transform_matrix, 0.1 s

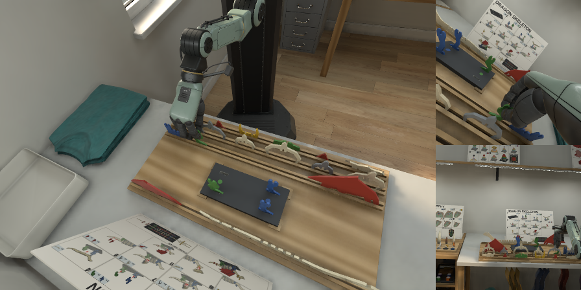R 537 -164 90, 7 -2 -100, 94 -34 7, 1, tips 19 45 148, 30 65 150, 8 65 150, -13 48 76. Base. Camera 936 26 656, -52 -17 -84, -10 99 -14
matrix: 0.345 0.936 0.068 0.537 0.939 -0.344 -0.023 -0.164 0.002 0.072 -0.997 0.090; gripper: 0.001; thumb: 0.019 0.045 0.148; index: 0.030 0.065 0.150; middle: 0.008 0.065 0.150; ring: -0.013 0.048 0.076
base: 0.000 0.000 0.000

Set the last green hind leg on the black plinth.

matrix: 0.345 0.936 0.068 0.538 0.939 -0.344 -0.023 -0.163 0.002 0.072 -0.997 0.101; gripper: 0.000; thumb: 0.021 0.055 0.145; index: 0.029 0.059 0.148; middle: 0.008 0.059 0.147; ring: -0.013 0.048 0.073
